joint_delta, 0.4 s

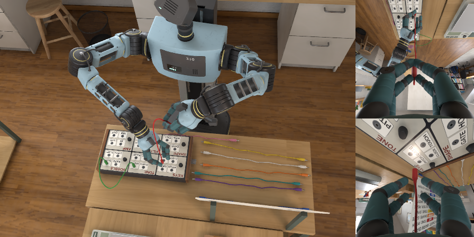R joints 117 34 -116 105 101 -33 -79, 528 11 149, 36 57 -74, -84 53 0, 24, tips 19 -20 131, 19 20 131, -19 20 131, -19 -20 131. L joints 131 25 -95 50 -36 94 48, 517 78 466, 8 -66 -75, 99 13 0, 0, tips 19 3 131, 19 -6 132, -19 -10 130, -19 8 130. Torso joints 647. Base. Camera 965 296 1383, -45 -19 -87, -26 96 -8

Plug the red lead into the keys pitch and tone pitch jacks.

R495488501490498502504490t500505500i500496500m500495500r500505500 L500500500500500500500501t500493496i500514493m500511495r500488495
